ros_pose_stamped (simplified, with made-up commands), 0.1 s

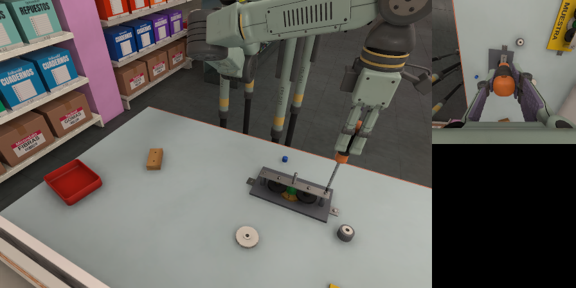R 531 429 218, 0 0 -100, 97 24 0, 30. Base. Camera 1002 440 520, -64 -45 -63, -57 82 0
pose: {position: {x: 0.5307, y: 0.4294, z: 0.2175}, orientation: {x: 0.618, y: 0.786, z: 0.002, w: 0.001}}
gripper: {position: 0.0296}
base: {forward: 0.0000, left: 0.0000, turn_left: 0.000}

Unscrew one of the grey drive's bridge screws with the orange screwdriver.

pose: {position: {x: 0.5317, y: 0.4284, z: 0.2185}, orientation: {x: 0.803, y: 0.596, z: 0.005, w: -0.002}}
gripper: {position: 0.0002}
